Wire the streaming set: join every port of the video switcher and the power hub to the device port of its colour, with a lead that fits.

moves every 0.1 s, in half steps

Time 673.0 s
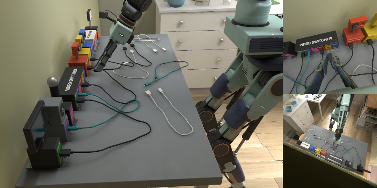C530 R458607479444583494491501600018e554483497

R471554488502512500500
R472550496
R480530499
R488510500
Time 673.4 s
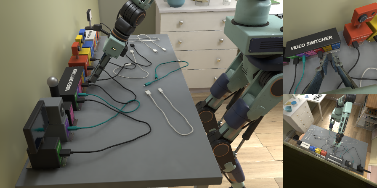C530 R452616477444583498497500600018e549492490

R494500499
hold
hold
hold
hold
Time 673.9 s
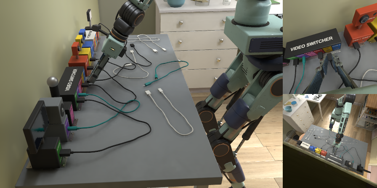C530 R451616477444583498496500600018e548493491

R496500499498500502500
R490498501498498502500
R488500500
R488500500
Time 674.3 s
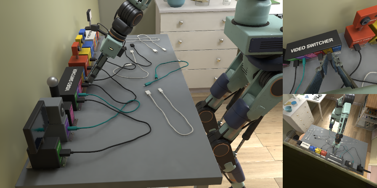C530 R449616477444582496495501600018e547493492

R488498498
R484498498500500502500e490504513
R478498499e488506514
R472496498e488508514
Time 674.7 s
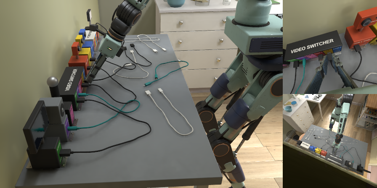C530 R449616477444583497495501600018e545494495

R466494499e488510513
R462494499e489510507
R462494499e492510499
Re497510490
